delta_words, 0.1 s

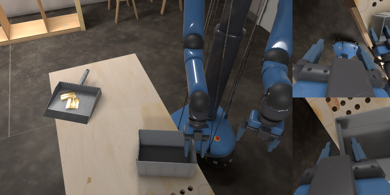R 191 853 480, -3 87 -50, -100 0 6, 54. L 367 693 435, 0 100 0, -91 0 41, 94. Camera 950, 0 73 68, 100 0 0

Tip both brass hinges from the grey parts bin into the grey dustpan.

R right 1 up 17 away 5 L right 0
